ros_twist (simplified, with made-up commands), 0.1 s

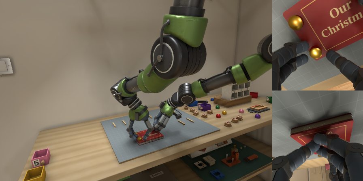R 476 142 41, 8 61 -79, -98 20 5, 0, tips 0 -5 144, 12 3 143, -12 4 146. L 437 240 41, 0 1 -100, -58 -81 -1, 27, tips 0 22 145, 12 -22 147, -12 -22 147. Base. Camera -150 474 415, 90 -35 -24, -38 -92 -7

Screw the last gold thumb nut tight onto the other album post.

right_twist: {linear: {x: 0.000, y: 0.003, z: -0.001}, angular: {x: 0.00, y: 0.00, z: 0.00}}
right_gripper: {position: 0.000}
right_thumb: {thumb_x: 0.000, thumb_y: 0.000, thumb_z: 0.000}
right_index: {index_x: 0.000, index_y: 0.000, index_z: 0.000}
right_middle: {middle_x: 0.000, middle_y: 0.000, middle_z: 0.000}
left_twist: {linear: {x: 0.005, y: -0.003, z: 0.003}, angular: {x: 0.00, y: 0.01, z: 2.00}}
left_gripper: {position: 0.027}
left_thumb: {thumb_x: 0.000, thumb_y: 0.000, thumb_z: 0.000}
left_index: {index_x: 0.000, index_y: 0.000, index_z: 0.000}
left_middle: {middle_x: 0.000, middle_y: 0.000, middle_z: 0.000}
cmd_vel: {linear: {x: 0.000, y: 0.000}, angular: {z: 0.00}}
